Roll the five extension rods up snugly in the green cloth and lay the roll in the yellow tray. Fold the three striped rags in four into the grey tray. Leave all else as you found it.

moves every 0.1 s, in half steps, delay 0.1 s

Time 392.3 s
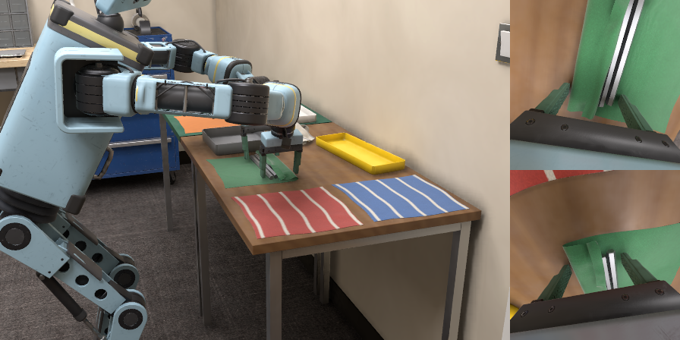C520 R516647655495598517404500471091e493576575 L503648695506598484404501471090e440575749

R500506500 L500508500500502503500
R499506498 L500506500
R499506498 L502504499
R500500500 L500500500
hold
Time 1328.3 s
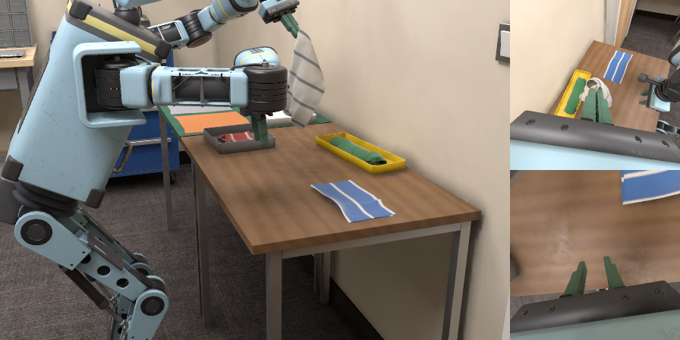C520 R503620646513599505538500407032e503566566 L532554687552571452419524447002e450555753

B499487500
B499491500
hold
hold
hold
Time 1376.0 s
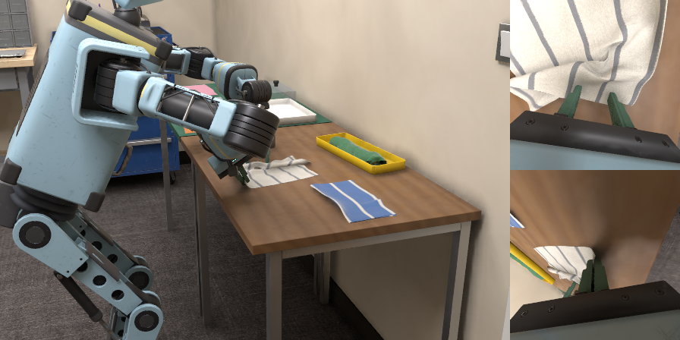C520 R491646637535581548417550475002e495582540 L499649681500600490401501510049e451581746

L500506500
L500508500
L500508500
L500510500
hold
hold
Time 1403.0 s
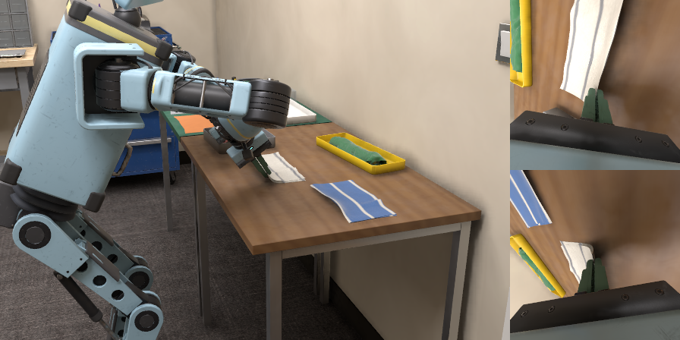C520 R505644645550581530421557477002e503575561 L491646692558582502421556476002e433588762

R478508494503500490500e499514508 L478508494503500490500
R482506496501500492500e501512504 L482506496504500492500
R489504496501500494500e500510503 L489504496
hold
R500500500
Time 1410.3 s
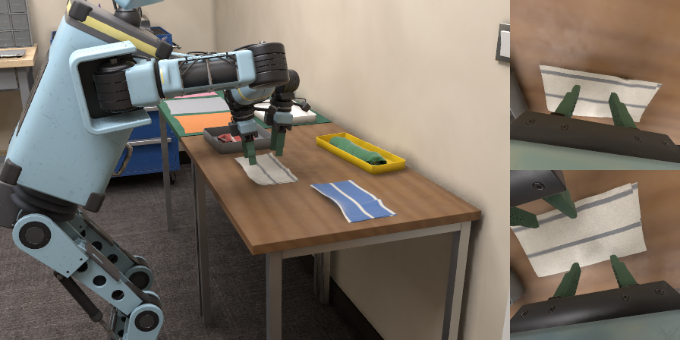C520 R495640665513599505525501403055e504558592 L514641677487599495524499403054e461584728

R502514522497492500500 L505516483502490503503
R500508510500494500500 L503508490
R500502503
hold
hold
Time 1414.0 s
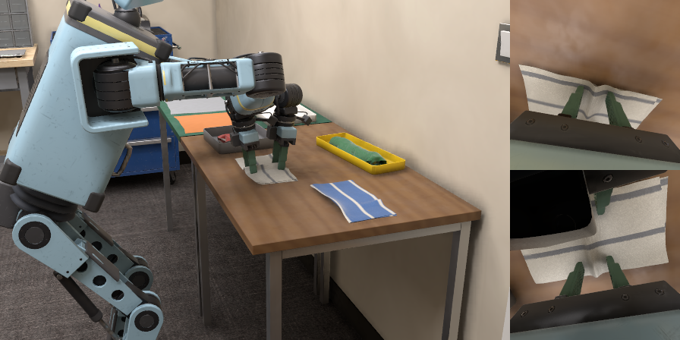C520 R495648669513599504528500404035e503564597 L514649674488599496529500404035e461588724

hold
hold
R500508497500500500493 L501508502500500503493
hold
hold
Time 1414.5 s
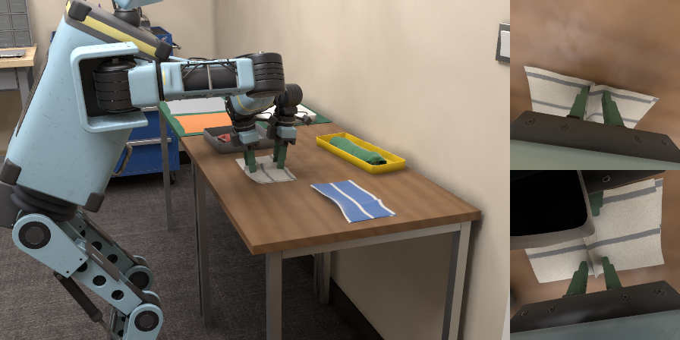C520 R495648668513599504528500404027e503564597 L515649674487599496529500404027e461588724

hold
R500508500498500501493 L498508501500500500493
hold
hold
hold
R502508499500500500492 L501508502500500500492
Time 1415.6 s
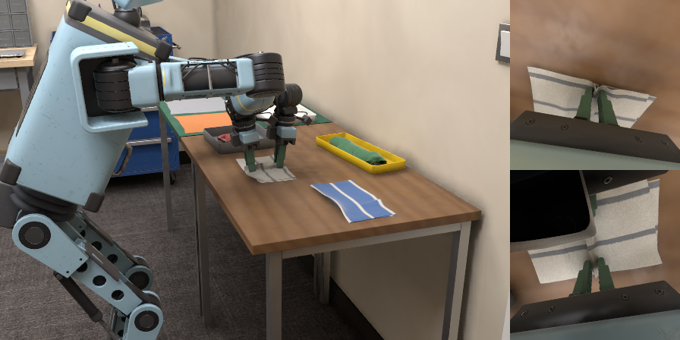C520 R495648669513599504529500404007e503564597 L515649674487599495529499404007e461588724

hold
hold
hold
hold
hold
hold
hold
hold
hold
hold
hold
hold
hold
hold
hold
hold
hold
L500510503
hold
L500508503
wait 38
R500500497 L498498504
R499490496 L498490504501500502500
R500478497 L500478503501500502495
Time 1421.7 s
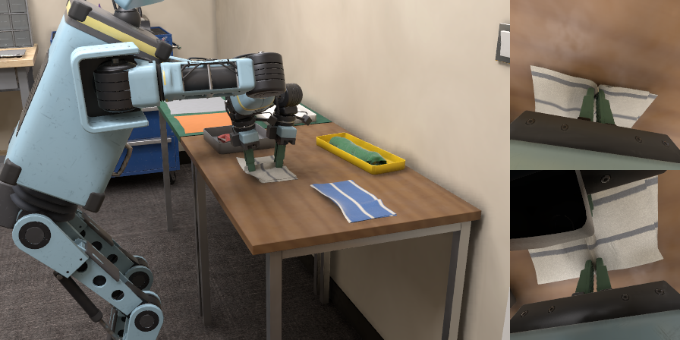C520 R495648668513599504529500404007e503564596 L514648674487599496529500404006e461588724

R499468498 L500468500
R499462498 L498462501
R499460498497498500500 L498460501
R500454500 L498454501
R497452500500500500500 L497452500
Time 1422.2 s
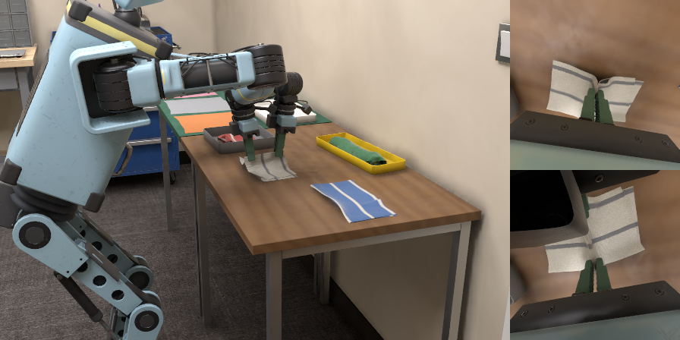C520 R495637668513599503529499404007e503558595 L514638675486599496529500404004e462583726

R496450498 L496450498
R494448499 L496448498
R496448501 L494448499
R494448499e496466495 L494448499
R493450501e495466497 L494450499e501482502
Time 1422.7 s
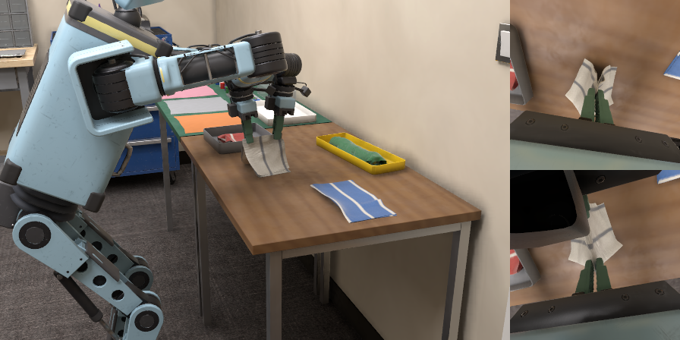C520 R494623668513599504529500404007e502550593 L513624674486599496529500404004e463576727

R490452500e493470498 L493450501e499472508
R490456500 L490456503e499464511
R491458505 L491456505e499458511
R489464506 L488464504e495468514
R489468506 L489470506
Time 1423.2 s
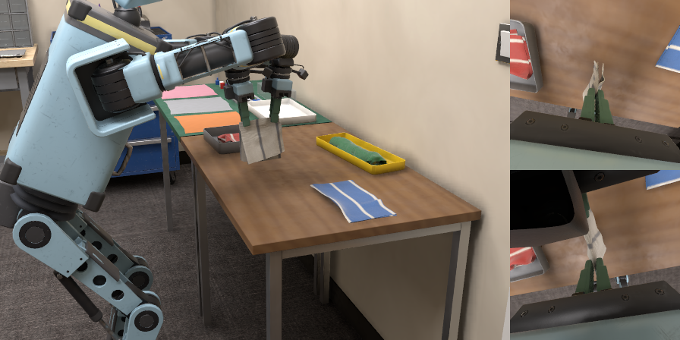C520 R491611668513599504529500404007e501543592 L510612675486599496529500404004e462567730

R491472505 L491474505
R494480502 L494480502e496480508
R497490502 L497488502
hold
R500500500 L500500500
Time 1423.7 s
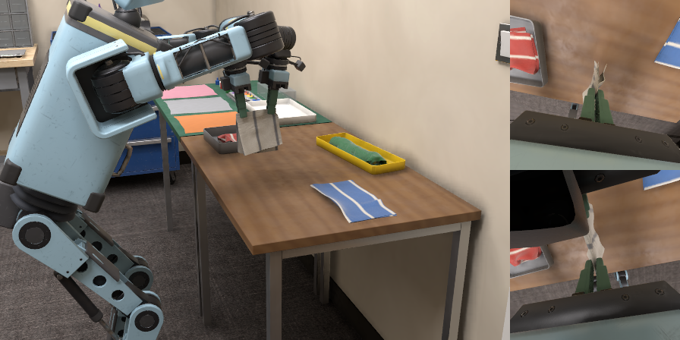C520 R489607669513599504529500404007e500541593 L509608676486599496529500404004e462564731

hold
hold
hold
hold
hold
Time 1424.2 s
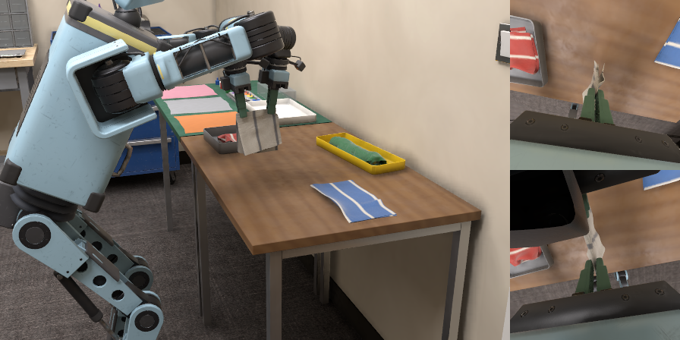C520 R489607669513599504529500404007e500541593 L509608676486599496529500404004e462564731

hold
hold
hold
hold
hold
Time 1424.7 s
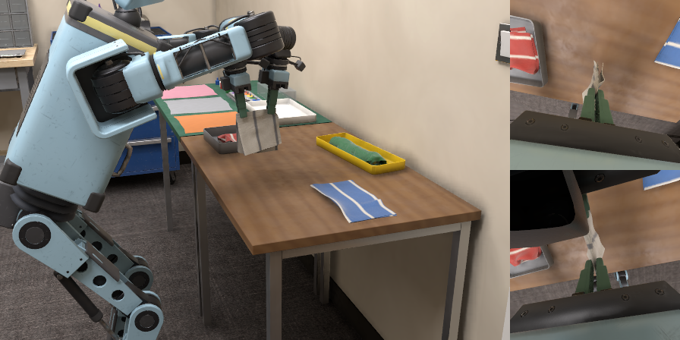C520 R489607669513599504529500404007e500541593 L509608676486599496529500404004e462564731

hold
hold
hold
hold
hold
hold
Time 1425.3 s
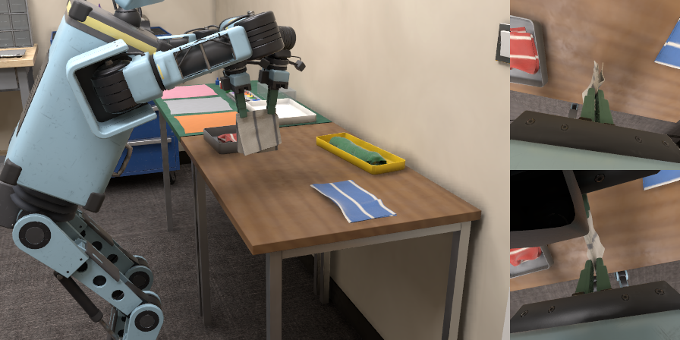C520 R489607669513599504529500404007e500541593 L509608676486599496529500404004e462564731

hold
B500501500
B500504500
B501508500
B502513500
B502518500
B502522500
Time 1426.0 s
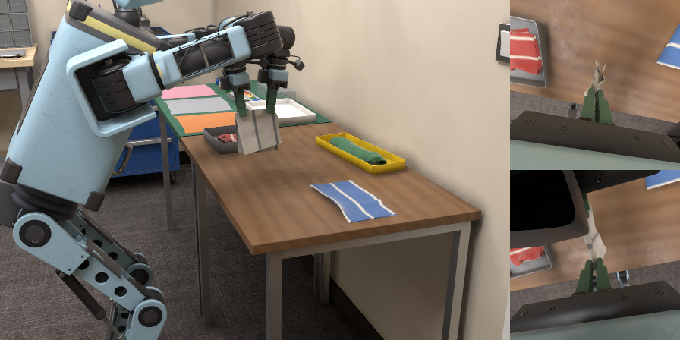C520 R489607673513599504529500404007e499541598 L508608679486599496529501404004e461564736

B503525500
B504528500
B504531500
B504534500
B504536500
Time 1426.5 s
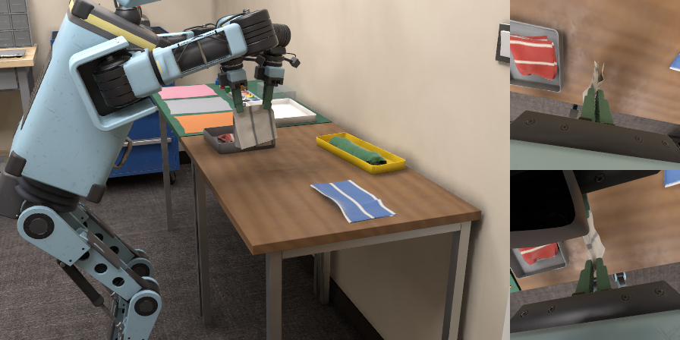C520 R486607687513599504529500404007e496541613 L506608694486599496529501404004e458564752

B504537500
B504537500
B504538500
B504538500
B504537500
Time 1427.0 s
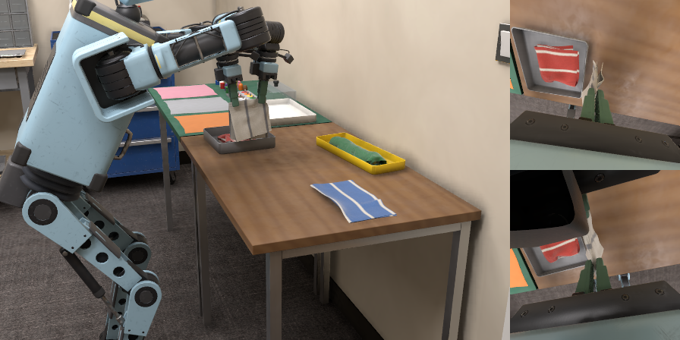C520 R482607707513599504529500404007e493541633 L502608714486599496529500404004e454564772

B504535500
B504534499
B504531499
B504528500
B503525500
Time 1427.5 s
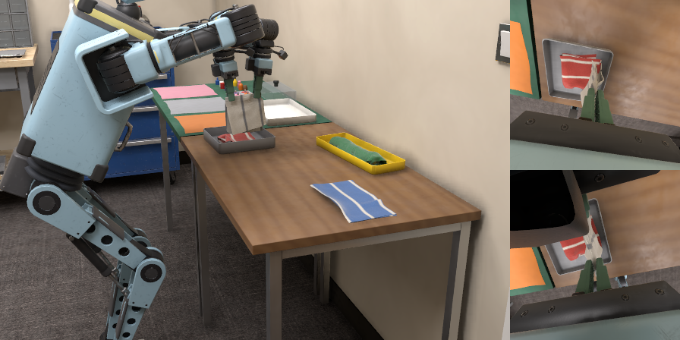C520 R479607725513599503529500404007e490541651 L499608732486599496529500404004e452564789

B502521500
B502517500
B502513500
B501508500
B500504500
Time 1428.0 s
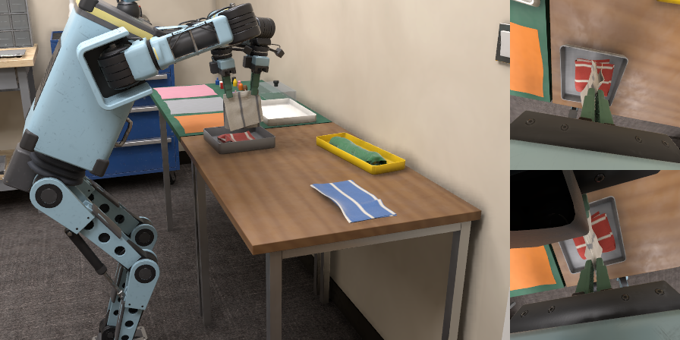C520 R478607735513599503529499404007e488541659 L497608742486599496529500404004e450564798

hold
hold
hold
hold
hold
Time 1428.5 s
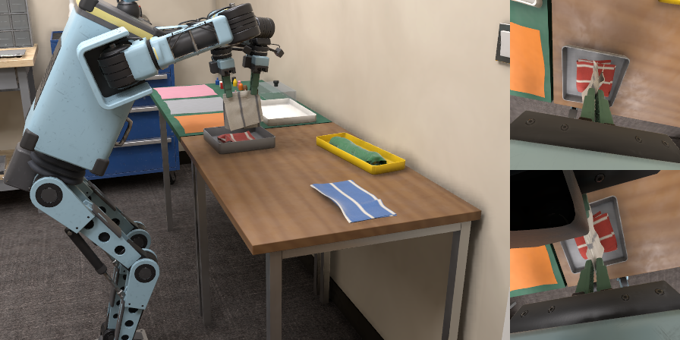C520 R477607735513599504529500404007e488541659 L497608742486599496529500404004e450564798

hold
hold
hold
hold
hold
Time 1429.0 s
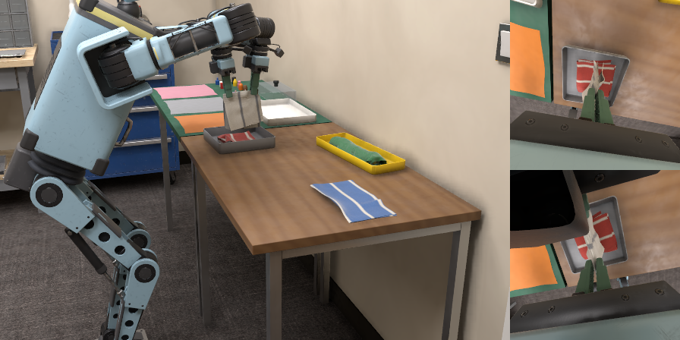C520 R477607735513599504529500404007e488541659 L497608742486599496529500404004e450564798

hold
hold
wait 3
Re503510500
Re507524499
Re510536497
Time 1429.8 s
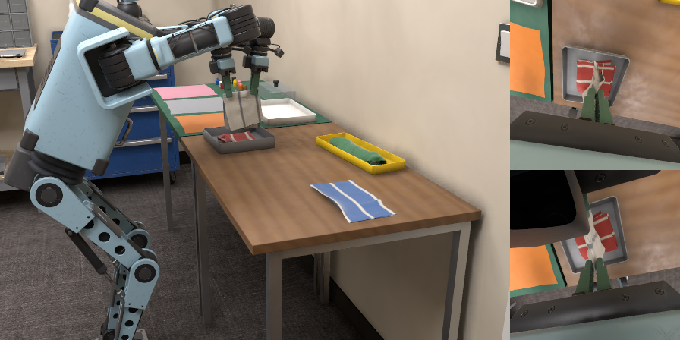C520 R477607735513599503529500404007e489543659 L497608742486599496529500404004e450564798

R500498503500498500500e509532498 L500500503500498500500
R495494509500494500500e503520508 L494496512500494500500
R492488519502490499500e497498512 L490488520499490498500
R489494521500492500500e496500518 L487492523
R492494522e494498522 L490494523
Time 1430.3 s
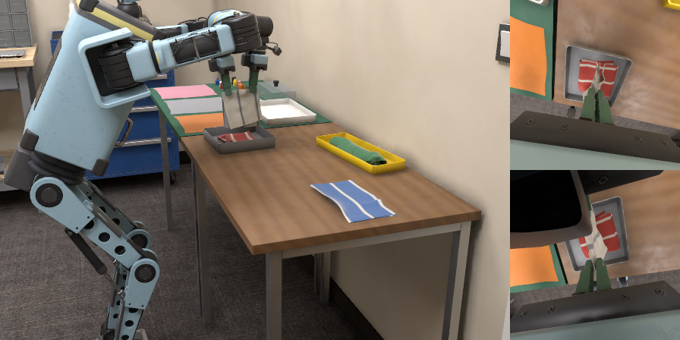C520 R476605738513599505534500406007e489547662 L495606746487599495534500406004e448563802

R490498523 L490498523
R489498524 L489500524
R487496528 L487496525
R487498528 L487498528
R487500528 L485500530e484486525
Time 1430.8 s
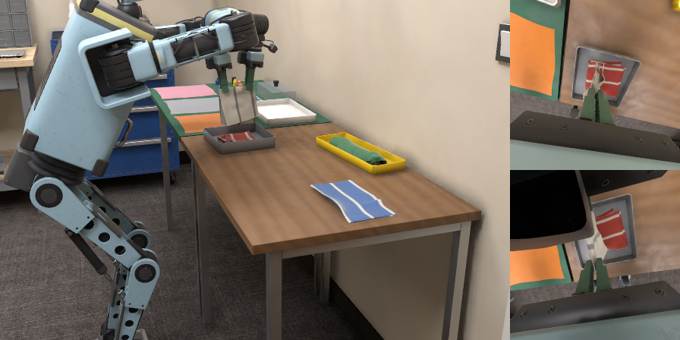C520 R473605745513599504534500406007e487547669 L492606752487599495534500406004e445564808

R486498531 L486500531e481476528
R485500532 L486498531e479482529
R485502532 L485500532
R484500535 L484500535
R483500536 L484502538
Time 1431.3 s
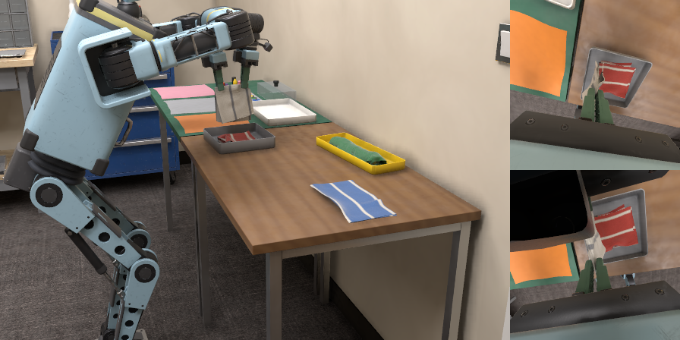C520 R469605754513599504534500406007e484547678 L488606761487599495534500406004e439561816

R483504536 L484504538
R483506536 L483504536
R484506535 L484506535
R485508532 L485508532
R487518528 L487518528
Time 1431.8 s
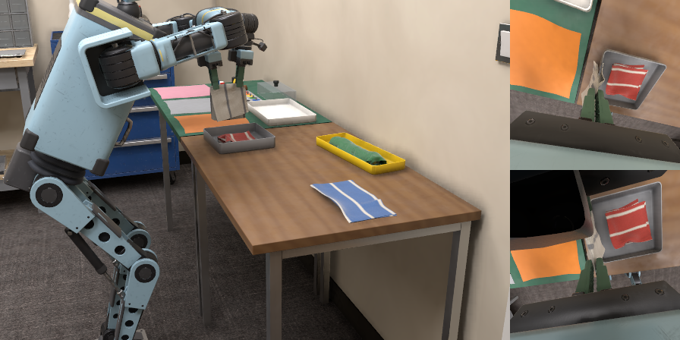C520 R464606763513599504534500406007e479548687 L484607771487599495534500406004e433562823

R487526523502500499500 L489526521
R496530508 L496530508
R504528489 L503528490
R509522475 L509522475
R511512469501500502500 L511514469503500500500
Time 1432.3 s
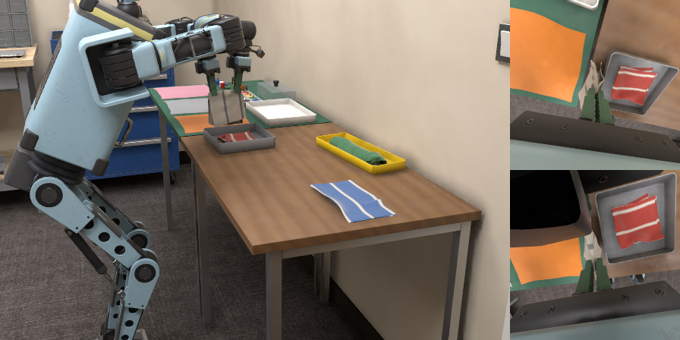C520 R464613764513599505534500406007e479552688 L483614771487599495534500406004e432566824

R511508466504500502500 L511508466
R513506465504500502500 L513506465504500502500
R511504466504500502500 L513504465504500502500
R510506467504500502500 L512504467506500501500
R509506470504500502500 L511506471506500501500
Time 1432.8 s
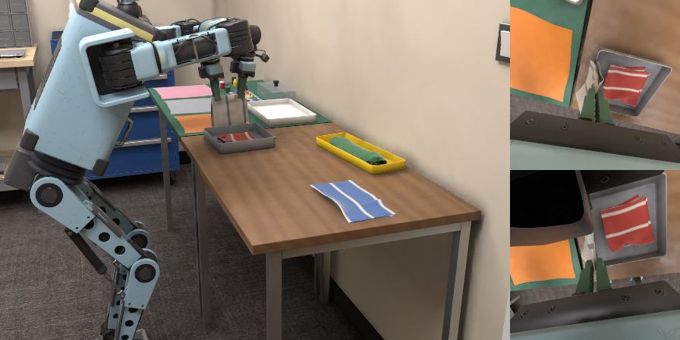C520 R467615755512599509534504406007e485553677 L486616762485599499533504406004e439566816

R511508471504500502500 L509508473504500502500
R510508474504500502500 L509510475504500502500
R509508475504500502500 L509510475506500501500
R507508477505500503500 L507510477506500501500
R507508479505500503500 L507510479507500502500
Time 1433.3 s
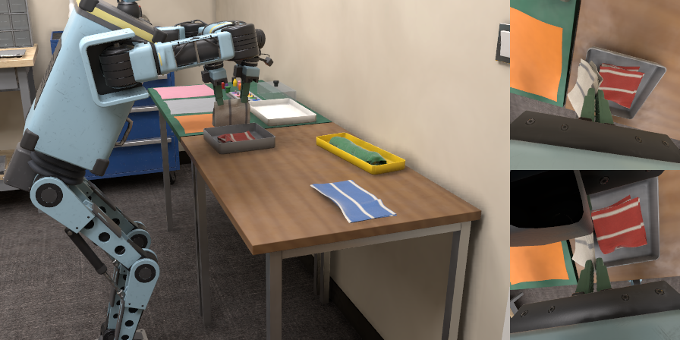C520 R469617748510599513534509406007e489555668 L489618755484599504533509406004e444566809

R505508481504500502500 L506510482
R505508486504500502500 L506508485504500502500
R502504493503500500500
L500502497
hold
